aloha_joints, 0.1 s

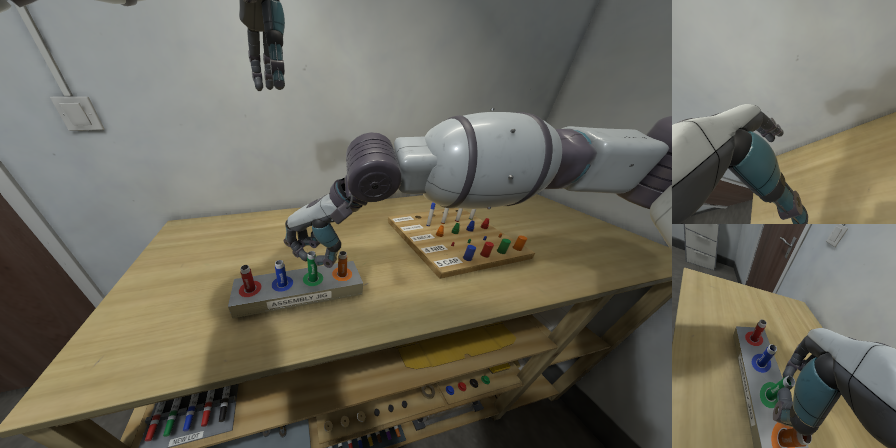R joints -35 117 76 129 79 -56 36, 632 -149 931, -1 0 -100, 81 58 -1, 7, tips 24 37 133, 27 74 135, 9 55 81. L joints 148 6 -71 69 70 -100 58, 819 -144 1276, 0 0 -100, -100 0 0, 119, tips 22 14 152, 30 -130 154, 6 -130 154. Torso joints 288. Base. Camera 258 -37 1260, 78 -35 -52, -41 -91 0
[2.585, 0.108, -1.234, 1.197, 1.216, -1.754, 1.013, 1.00, 0.022, 0.014, 0.152, 0.030, -0.130, 0.154, 0.006, -0.130, 0.154, -0.610, 2.048, 1.334, 2.257, 1.371, -0.979, 0.637, 0.06, 0.024, 0.037, 0.133, 0.027, 0.074, 0.135, 0.009, 0.055, 0.081, 0.288, 0.000, 0.000, 0.000]

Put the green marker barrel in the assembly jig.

[2.581, 0.110, -1.235, 1.201, 1.215, -1.752, 1.015, 1.00, 0.022, 0.014, 0.152, 0.030, -0.130, 0.154, 0.006, -0.130, 0.154, -0.650, 2.046, 1.351, 2.259, 1.343, -0.977, 0.642, 0.00, 0.024, 0.039, 0.132, 0.027, 0.070, 0.134, 0.009, 0.055, 0.081, 0.290, 0.000, 0.000, 0.000]
